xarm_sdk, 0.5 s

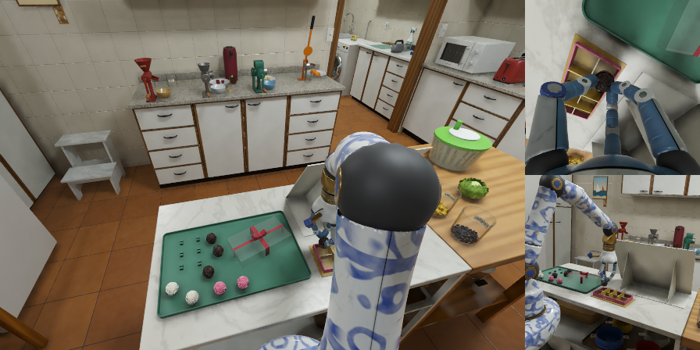R 427 -155 74, -1 1 -100, 100 -3 -1, 13, tips 0 -33 146, 6 2 147, -5 2 147. Base. Camera 25 130 651, 77 -19 -61, -24 -97 0
arm.set_servo_cartesian([427.0, -154.5, 74.1, -179.5, -0.6, 88.2])
arm.set_gripper_position(81)
arm.move_thumb(0.0, -32.6, 146.0)
arm.move_index(5.5, 2.0, 146.7)
arm.move_middle(-5.3, 2.3, 147.0)
base.move(0.0, 0.0, 0.0)

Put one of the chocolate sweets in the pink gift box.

arm.set_servo_cartesian([428.0, -156.9, 63.5, -179.7, -0.3, 88.3])
arm.set_gripper_position(114)
arm.move_thumb(0.0, -18.6, 141.6)
arm.move_index(-14.7, -8.4, 132.5)
arm.move_middle(14.9, -8.2, 132.8)
base.move(0.1, -0.1, 0.0)
